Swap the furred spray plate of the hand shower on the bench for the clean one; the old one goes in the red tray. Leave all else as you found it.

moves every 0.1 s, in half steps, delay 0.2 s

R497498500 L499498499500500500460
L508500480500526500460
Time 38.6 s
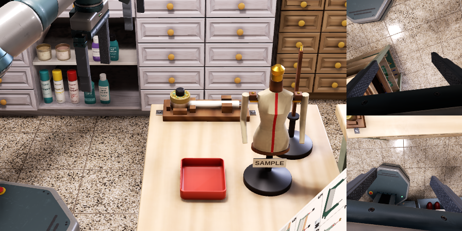C534 R452672549500600500478500403128e410619477 L468691671500600500522500597128e434637748

L521506451500566500460
L537510420500600500462
L548514399500616500500e582492415
L550516391501622499500e585492404
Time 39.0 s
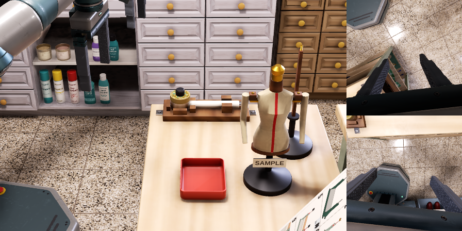C534 R452672550500600500478500403128e410619477 L470691667500600500543500590059e437636746

L552516389500622497500e580498400
R496498499 L550516388499622499500e576506399
L553516388499622499500e572510395
L553518388499624499500e566512392
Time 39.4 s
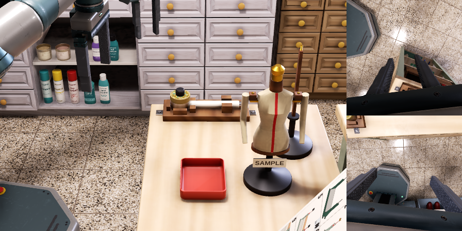C534 R452672550500600500478500403128e410619477 L480694649500600501592500540050e451635731

L553518388499624499500
L552520389499624499500
L552522389499624499500
L552524392499624499500e543524387
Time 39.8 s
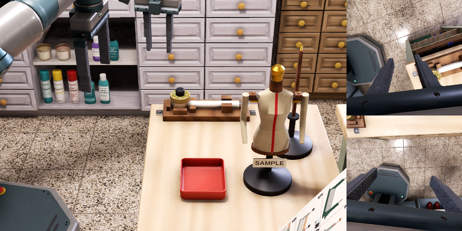C534 R452672549500600500478500403128e410619477 L489698629499600500595501468050e462637712

L551528397499622499500e535522393
L544536410499622499500
L535542431499622499500
L523536455499598499500
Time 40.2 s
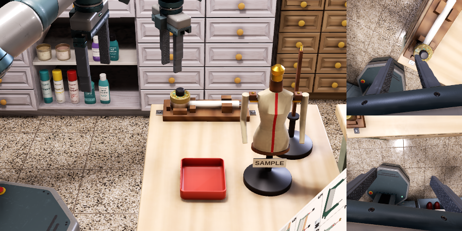C534 R452672549500600500478500403128e410619477 L498702611499600500548501413050e470641693

R499498501 L511520480498558496500
hold
L500498500499506499500
hold
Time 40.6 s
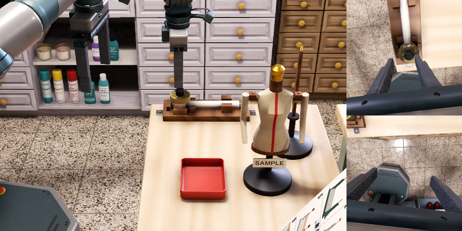C534 R452672549500600500478500403128e410619477 L502708603500600501499501400050e473646683

hold
hold
hold
hold
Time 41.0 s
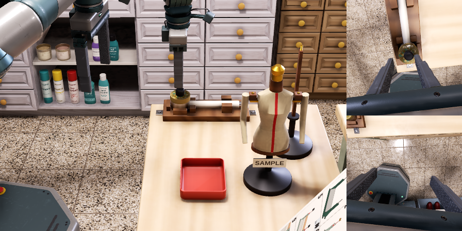C534 R452672549500600500478500403128e410619477 L502708603500600500497500400050e473646683

L496496502
hold
L496496502
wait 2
L499500499
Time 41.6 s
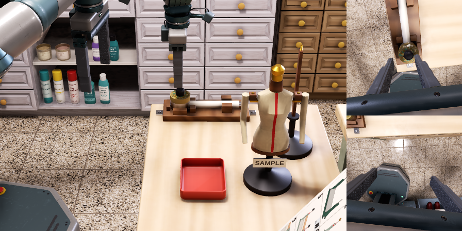C534 R452672549500600500478500403128e410619477 L502708603500600500498500400050e473646683

L501508490
L504520481
L504528481
L501532487
L498530496
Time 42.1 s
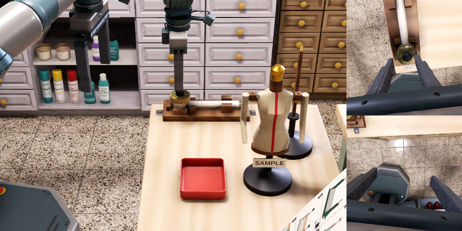C534 R452672549500600500478500403128e410619477 L502710601500600500498500400050e473647682

L500526500
L499516501
hold
hold
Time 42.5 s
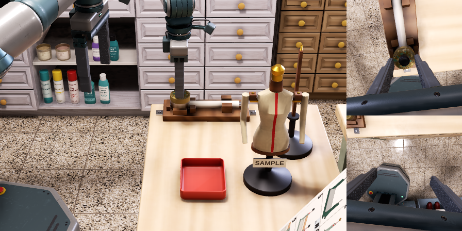C534 R452672549500600500478500403128e410619477 L503715600500600500498500400050e474650680

L497498500499500499460
L497498500499500499460
L499498501500500500465
Le500492494
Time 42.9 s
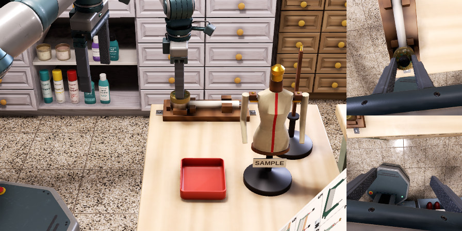C534 R452672549500600500478500403128e410619477 L503716600500600500498500400025e474651680

hold
hold
hold
hold
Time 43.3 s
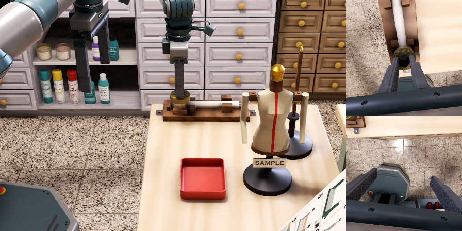C534 R452672549500600500477500403128e410619477 L503716600500600500498500400025e474649680

L499498501500454500500
L499498501500408500500
L499498501500374500500
L499498501501362499500e500498497
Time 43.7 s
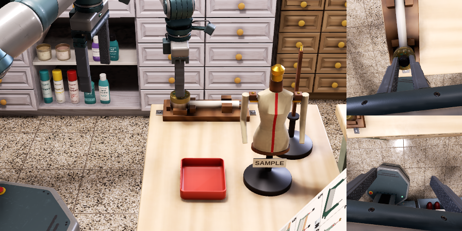C534 R452672549500600500478500403128e410619477 L503716600500600500511500401025e474649680

L499498501501360499500
L499498501501360499500e500490494
L497498503500360500500
L497498503500360500500
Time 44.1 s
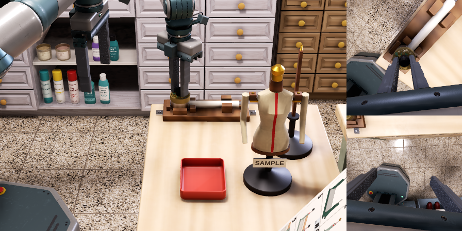C534 R452672549500600500478500403128e410619477 L503716600500600500579500439025e474649680

L497498503500360500500e500494497
L497498503501360499500
L496498502501360499500
L496498502500360500500e500490494
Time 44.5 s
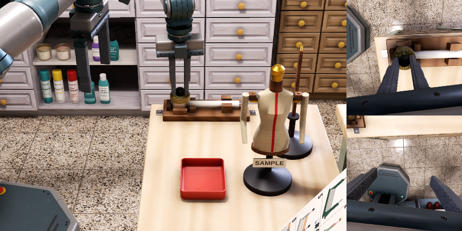C534 R452672549500600500478500403128e410619477 L503716600500600499598500517025e474648681

L496498502500360500500
L496498502500360500500
L496498502500360500500e500492494
L496498502500360500500
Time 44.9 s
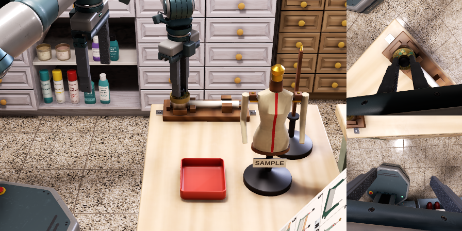C534 R452672549500600500478500403128e410619477 L503716600501600500553500585025e473646680

L496498502500360500500
L494498500499360501500e500492494
L494498500499360501500
L494498500500360500500
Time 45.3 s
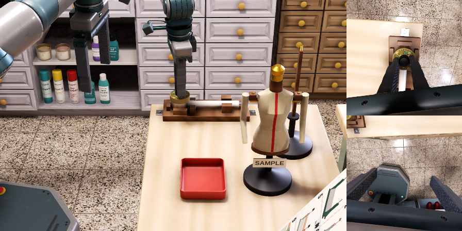C534 R452672549500600500478500403128e410619477 L503716600501600500473500596025e473644680

L494498500500360500500e500488492
L496498499500368500500
L496498499500406500500
L496498499500450500500
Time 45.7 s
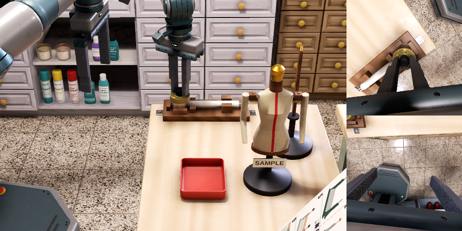C534 R452672549500600500478500403128e410619477 L503716600500600500411500545025e473642680

hold
hold
hold
hold
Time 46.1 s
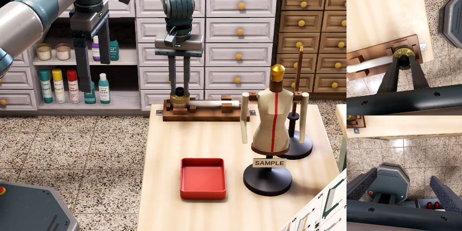C534 R452672549500600500478500403128e410619477 L503716600500600500401500515025e473641680

L496498499500500500510
L496498499500502500508
hold
hold
L500498500499524499500
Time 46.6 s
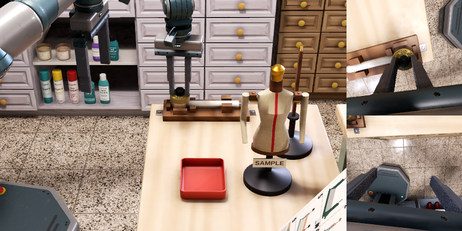C534 R452672549500600500478500403128e410619477 L503716600500600501401500515033e473641680

L500498500500568500500
L499498501500608500500e501510499
L499500501500632500500
L499498501500638500500
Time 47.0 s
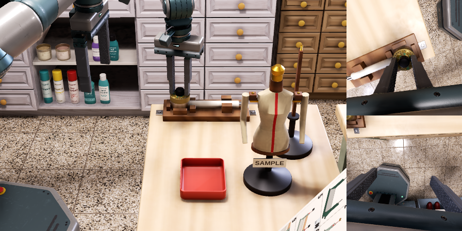C534 R452672549500600500478500403128e410619477 L503715600500600500407500537033e473642680

L497498500500640500500e503514497
L497498500500640500500
L497498500500640500500
L499498501500640500500e503512494
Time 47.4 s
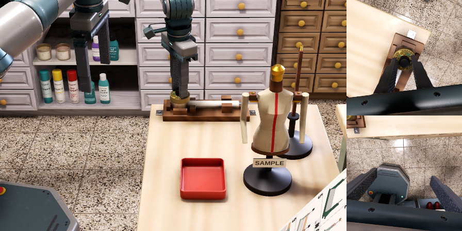C534 R452672549500600500478500403128e410619477 L503715600501600500463500593033e473644680

L499498501501640501500
L499498501500640500500
L497500500500640500500e501510496
L499498501500640500500
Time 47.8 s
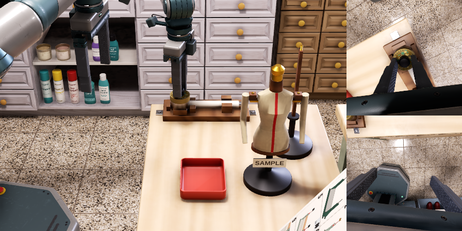C534 R452672549500600500478500403128e410619477 L503715600500600500544500590033e473645680

L499498501501640499500
L499496501500640500500
L499498501500640500500e501506496
L499498501500640500500
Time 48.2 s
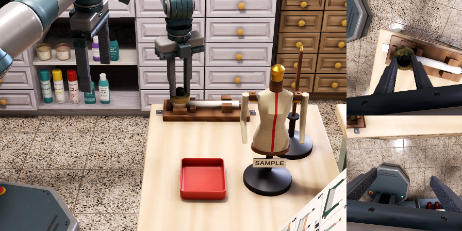C534 R452672549500600500478500403128e410619477 L503715600500600500596500528033e474647680

L497498500500640500500
L497500500500640500500
L497500500500640500500e500508500
L499498501499640499500
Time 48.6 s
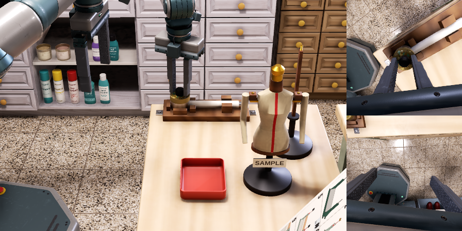C534 R452672549500600500478500403128e410619477 L503715600500600500585500448033e474648680

L499496501499640499500
L499498501500640500500
L499498501500640500500e501508496
L497498500500616500500
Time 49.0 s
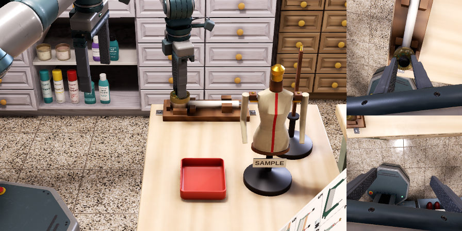C534 R452672549500600500478500403128e410619477 L503715600500600500518500402033e474649681

L497498500500572500500
hold
hold
L499498501500502500467
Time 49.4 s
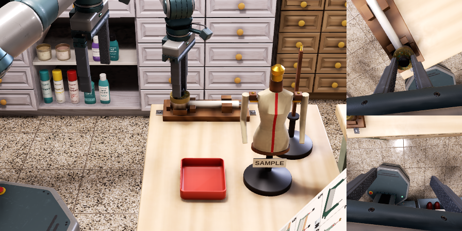C534 R452672549500600500478500403128e410619477 L503715600500600500459500409033e474650680

hold
hold
hold
L499498501500474500500
L499498501500430500500e500498497
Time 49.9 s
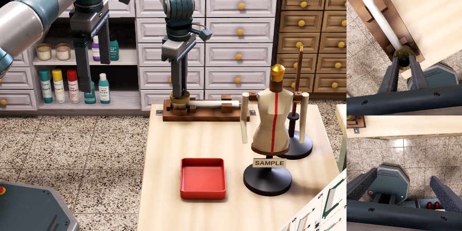C534 R452672549500600500478500403128e410619477 L503715600500600500457500410025e474650680

L499498501500390500500
L499498501500368500500
L499498501500362500500e501496493
L499498501500360500500
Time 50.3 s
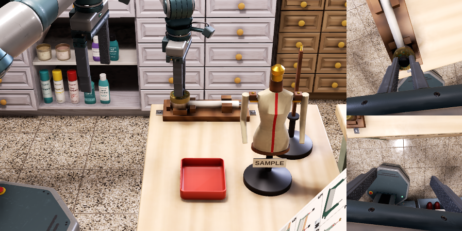C534 R452672549500600500477500403128e410619477 L503715600500600500488500401024e474650681

L499498501500360500500e500488494
L499498501500360500500
L499498501501360499500
L499498501501360499500
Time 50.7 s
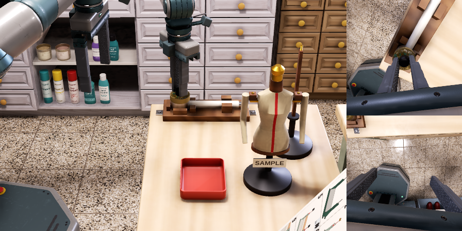C534 R452672549500600500477500403128e410619477 L503715600500600500565500424024e474649681

L499498501500360500500e501494493
L499498501500360500500
L496498502500360500500
L496498502500360500500e501496493
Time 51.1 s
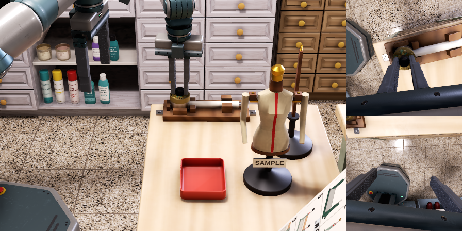C534 R452672549500600500478500403128e410619477 L503715600500600500600500497024e474648680

L496498502500360500500
L496498502500360500500e500490494
L496498502500360500500
L496498502500360500500
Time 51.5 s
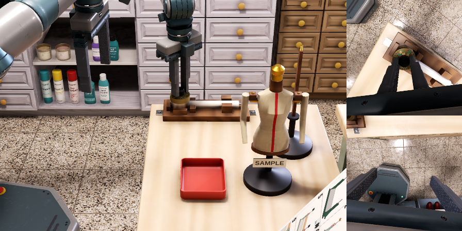C534 R452672549500600500478500403128e410619477 L503715600500600500570500572024e474646680

L496498502500360500500e500490494
L496498502500360500500
L496498502500360500500
L496498502500360500500e500490492
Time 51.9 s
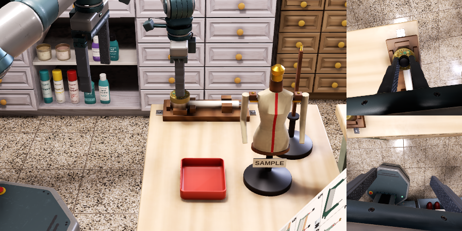C534 R452672549500600500478500403128e410619477 L503715600500600500494500600024e473645680

L496498499500360500500
L496498499500360500500
L496498499500384500500
L497498500500428500500
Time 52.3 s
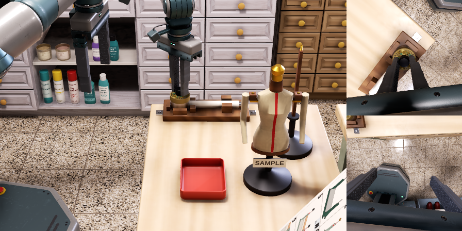C534 R452672549500600500477500403128e410619477 L503715600501600500422501562024e473642680

Le501498493
hold
hold
hold
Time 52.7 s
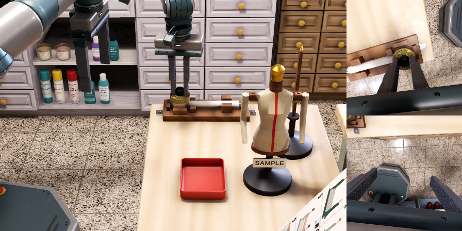C534 R452672549500600500478500403128e410619477 L503715600501600500401501516024e473641680

L497498500500500500510
L497498500500500500509
L497498500500508500500
L497498500500546500500
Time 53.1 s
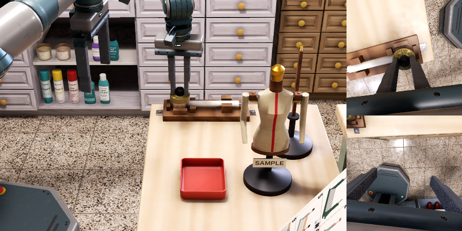C534 R452672549500600500478500403128e410619477 L503715600501600500401501515034e473641680

L497498500500590500500e501510499
L499500501500622500500
L499500501500636500500
L499498501500640500500e503514497
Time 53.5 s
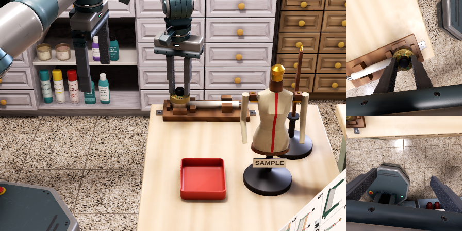C534 R452672549500600500477500403128e410619477 L503715600501600500407500537033e473642680

L499498501500640500500
L499498501500640500500
L499498501501640501500e501512496
L499498501501640501500
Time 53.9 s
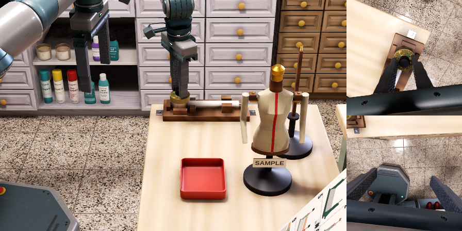C534 R452672549500600500478500403128e410619477 L503715600501600500463500593033e473644680

L497498500500640500500
L497498500500640500500e501508496
L499498501500640500500
L499498501501640499500
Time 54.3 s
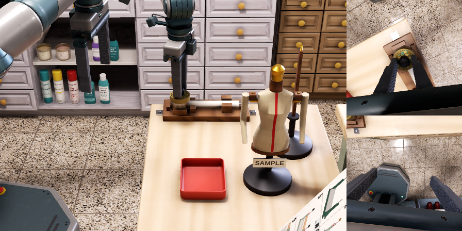C534 R452672549500600500477500403128e410619477 L503715600500600500544500590033e474646680

L499498501500640500500
L499498501500640500500e501512499
L499498501500640500500
L497498500500640500500e500502497
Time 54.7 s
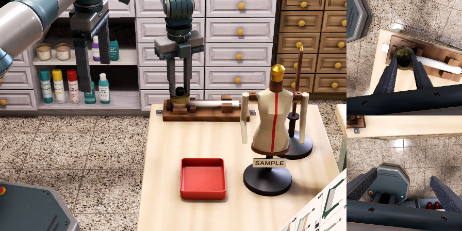C534 R452672549500600500478500403128e410619477 L503715600500600500596500528033e474647680

L497500500500640500500
L497498500500640500500
L499498501500640500500
L499498501500640500500e500506500
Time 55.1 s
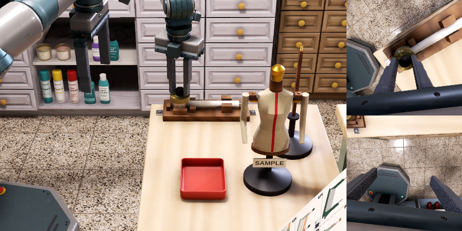C534 R452673549500600500477500403128e410619477 L503715600500600500585500448033e474648680

L499498501500640500500
L499496501500640500500
L497498500500640500500
L497498500500640500500e500506500
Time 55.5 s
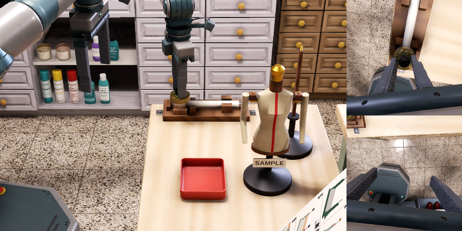C534 R452672549500600500478500403128e410619477 L503715600500600500518500402033e474649680

L499500501500634500500
L499498501500594500500
L499498501500550500500
hold
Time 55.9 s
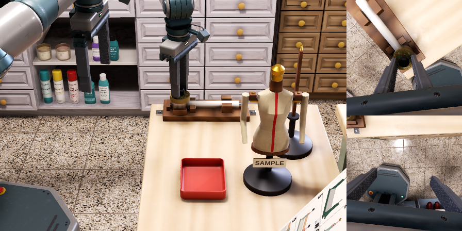C534 R452672549500600500478500403128e410619477 L503715600500600500440501420033e474650680

L499498501500504500467
hold
L497498500
hold
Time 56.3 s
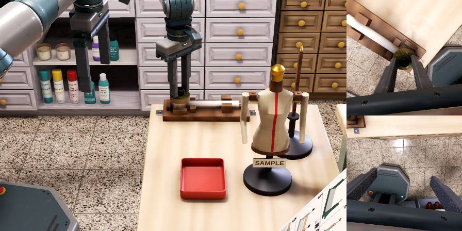C534 R452672549500600500478500403128e410619477 L503715600500600500424501435025e474651680

L497498500500492500500
L497498500500454500500
L497498500500410500500e500498497
L497498500500376500500
L497498500499364499500
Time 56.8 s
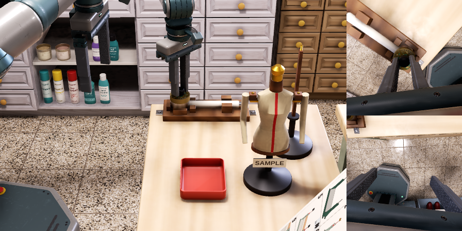C534 R452672549500600500478500403128e410619477 L503715600500600500429501429025e474651680

L497498500499360499500e500494497
L497498500499360499500
L497498500500360500500
L497498500500360500500e500496497
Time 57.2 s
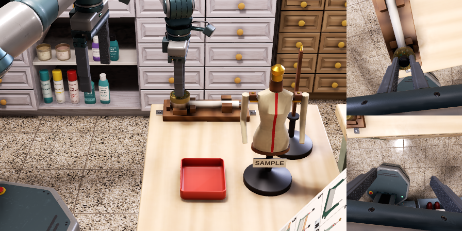C534 R452672549500600500478500403128e410619477 L503715600500600500498500400025e474650680

L499498501499360499500
L499498501499360499500
L499498501500360500500e500496497
L499498501500360500500
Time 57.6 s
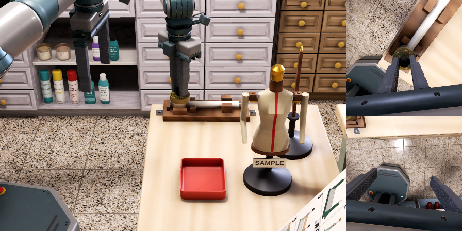C534 R452672549500600500478500403128e410619477 L503715600500600500572500431025e474649680

L497498500500360500500e500490494
L497498500501360499500
L497498500501360499500
L496498502501360499500e500492494
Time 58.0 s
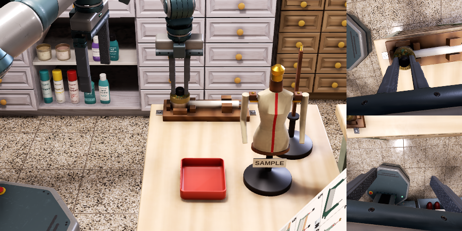C534 R452672549500600500477500403128e410619477 L503715600500600500600500507025e474648680

L496498502500360500500
L496498502500360500500
L496498502500360500500e500490494
L496498502500360500500
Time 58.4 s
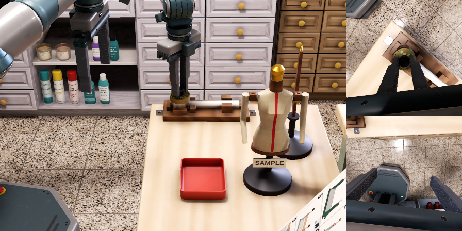C534 R452672549500600500478500403128e410619477 L503715600500600500562500578025e474646680

L496498502500360500500
L496498502500360500500e500492494
L496498502500360500500
L497498500500358500500
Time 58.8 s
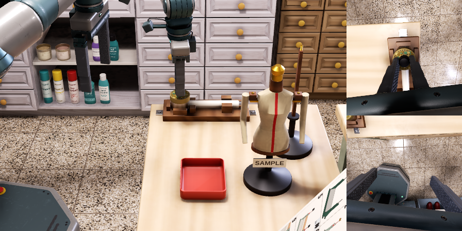C534 R452672549500600500478500403128e410619477 L503715600501600500484500599025e473644680

L497498500500358500500e500490492
L497498500500366500500
L497498500500406500500
hold
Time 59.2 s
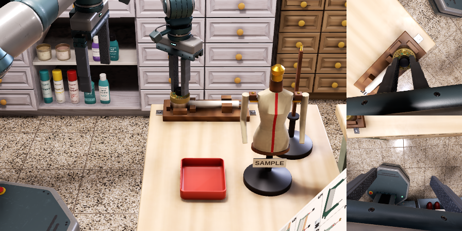C534 R452672549500600500478500403128e410619477 L503715600500600500416500554025e473642680

hold
hold
hold
L497498500500500500510
